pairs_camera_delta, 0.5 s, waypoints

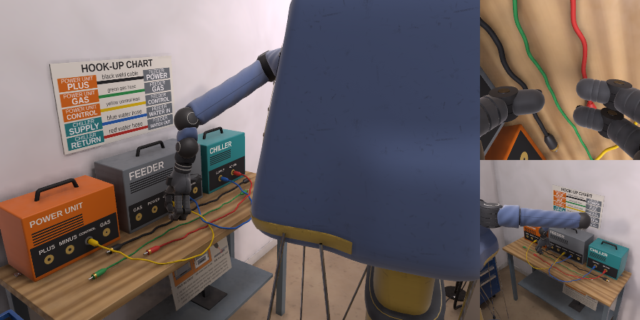R -245 200 1390, -24 92 30, 50 38 -78, 29, tips 0 -27 159, 15 25 160, -15 25 160. Base. Camera 719, -1 -95 -31

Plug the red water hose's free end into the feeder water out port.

position x=-42 y=+59 z=-70 rotation rx=-10.2 ry=-11.4 rz=-11.3 grip=-1 thumb thumb_x=+0 thumb_y=+0 thumb_z=+1 index index_x=+0 index_y=+0 index_z=+0 middle middle_x=+0 middle_y=+0 middle_z=+0
